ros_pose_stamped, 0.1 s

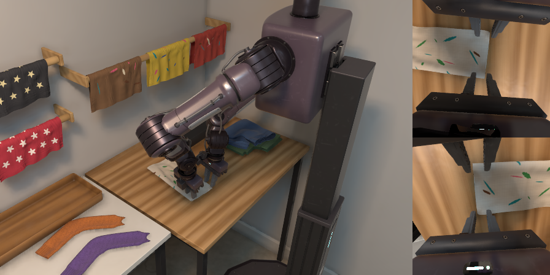R 319 29 840, 12 1 -99, 97 -21 11, 24. L 342 128 841, 6 -27 -96, -97 21 -12, 24. Base. Camera -287 1061 1822, 44 -72 -54, -84 -53 3
right_pose: {position: {x: 0.3191, y: 0.0287, z: 0.8397}, orientation: {x: 0.777, y: 0.627, z: 0.051, w: 0.033}}
right_gripper: {position: 0.0239}
left_pose: {position: {x: 0.3421, y: 0.1284, z: 0.8408}, orientation: {x: 0.616, y: -0.776, z: 0.125, w: 0.059}}
left_gripper: {position: 0.0237}
base: {forward: 0.0000, left: 0.0000, turn_left: 0.000}

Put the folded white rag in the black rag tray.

right_pose: {position: {x: 0.3192, y: 0.0260, z: 0.8231}, orientation: {x: 0.777, y: 0.626, z: 0.051, w: 0.032}}
left_pose: {position: {x: 0.3416, y: 0.1244, z: 0.8311}, orientation: {x: 0.616, y: -0.776, z: 0.125, w: 0.059}}
base: {forward: 0.0000, left: 0.0001, turn_left: 0.001}
